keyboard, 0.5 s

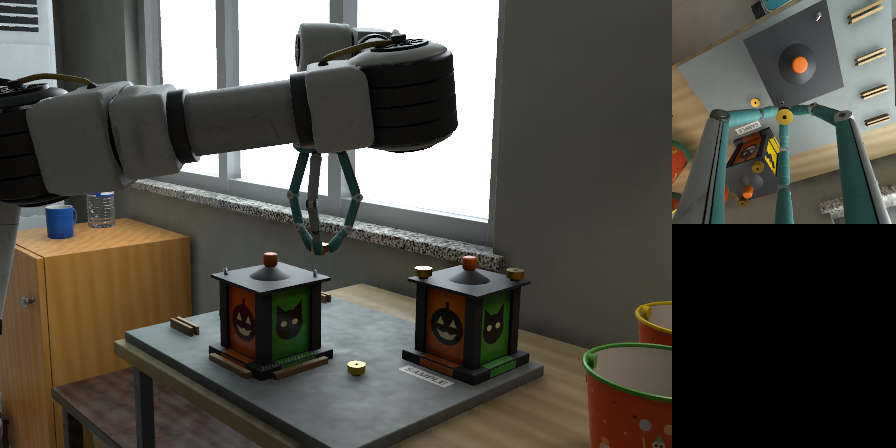R -21 227 1054, 0 100 0, 19 0 98, 20, tips 0 -16 198, 15 9 199, -14 8 198. Base. Camera 1224, 0 18 98, 100 -1 0

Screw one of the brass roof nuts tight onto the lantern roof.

> f6 x15 middle 1 1 0
